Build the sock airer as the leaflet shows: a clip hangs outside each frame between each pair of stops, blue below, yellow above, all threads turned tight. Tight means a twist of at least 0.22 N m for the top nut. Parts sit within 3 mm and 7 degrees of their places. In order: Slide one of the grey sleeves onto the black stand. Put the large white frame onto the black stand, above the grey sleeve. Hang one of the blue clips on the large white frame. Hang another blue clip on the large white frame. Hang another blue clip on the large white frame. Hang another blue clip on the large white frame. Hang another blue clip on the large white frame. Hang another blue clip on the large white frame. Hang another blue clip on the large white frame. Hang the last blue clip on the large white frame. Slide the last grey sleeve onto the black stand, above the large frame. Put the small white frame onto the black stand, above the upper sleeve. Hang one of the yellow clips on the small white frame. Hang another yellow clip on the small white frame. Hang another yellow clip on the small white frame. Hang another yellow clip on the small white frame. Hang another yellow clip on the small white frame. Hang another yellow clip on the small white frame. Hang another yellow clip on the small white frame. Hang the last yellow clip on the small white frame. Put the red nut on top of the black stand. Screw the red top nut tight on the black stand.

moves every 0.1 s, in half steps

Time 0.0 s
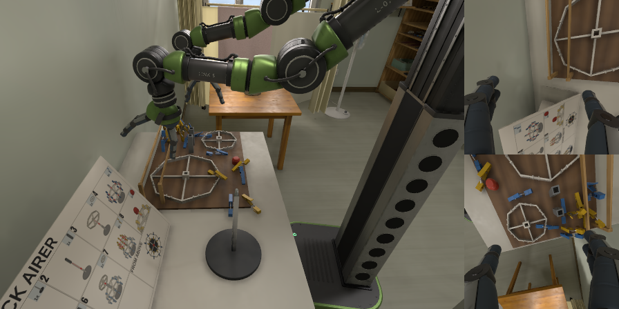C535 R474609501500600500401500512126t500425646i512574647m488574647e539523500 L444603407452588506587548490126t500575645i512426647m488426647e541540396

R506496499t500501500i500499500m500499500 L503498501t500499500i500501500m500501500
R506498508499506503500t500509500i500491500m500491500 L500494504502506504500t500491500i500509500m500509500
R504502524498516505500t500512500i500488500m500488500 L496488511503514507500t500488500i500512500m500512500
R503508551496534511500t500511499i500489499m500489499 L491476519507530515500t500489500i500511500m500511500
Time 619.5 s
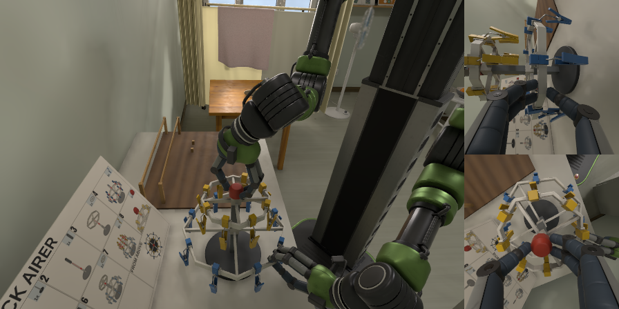C535 R506599358500600500594500465026t500477645i512521646m488519647e556568427 L531635335428526565519597483010t500514645i512487647m488487645e624574361

R501500502500450500500t500524490i500486494m500486494
R501498502500432500500t500524490i500484495m500484494
R503498503498424501500i500484495m500483494
R503498503500422500500
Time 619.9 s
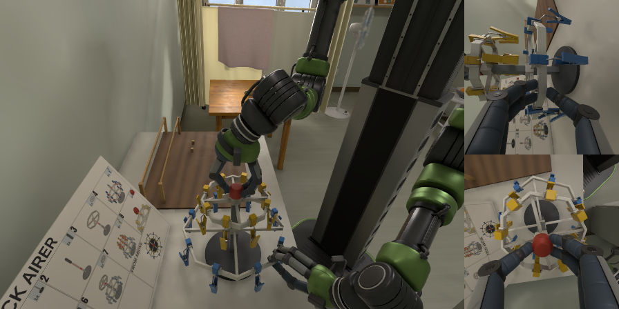C535 R506599357500600500600500503022t500480645i512519646m488519646e558570432 L531635335428526565519597483010t500514645i512487647m488487645e624574361

R503498503498422501500
R502498504500422500500
R502498504498420501500
R502498504498420501500
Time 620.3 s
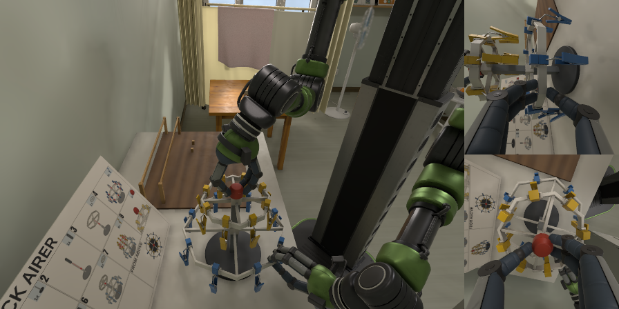C535 R506599357500600500588499547022t500480645i512519646m488519646e559573437 L531635335428526565519597483010t500514645i512487647m488487645e624574361

R502498504498426501500
R502498504498448501500
hold
hold
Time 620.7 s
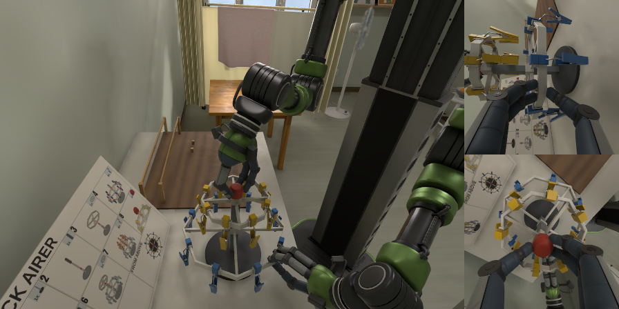C535 R506599357500600500572500570022t500480645i512519646m488519646e559574440 L531635335428526565519597483010t500514645i512487647m488487645e624574361

hold
R502498504500498500500
hold
hold
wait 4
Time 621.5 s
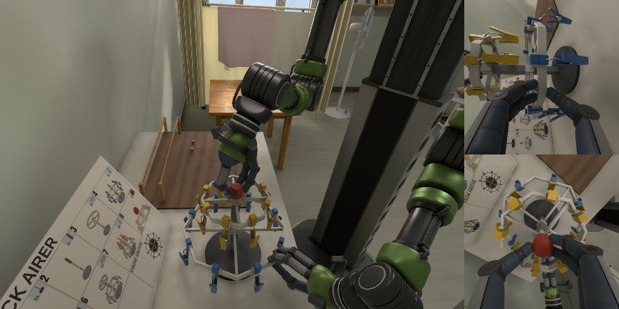C535 R506599357500600500571500570022t500480645i512519646m488519646e559574441 L531635335428526565519597483010t500514645i512487647m488487645e624574361

hold
hold
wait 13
Li500510496m500508497
hold
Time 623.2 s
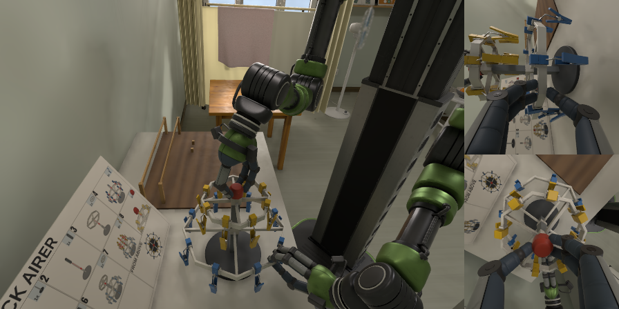C535 R506599357500600500571500570022t500480645i512519646m488519646e559574441 L531635335428526565519597483010t500514645i512487647m488487645e624574361

hold
hold
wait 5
L503498503500498500500
L507498506500496500500
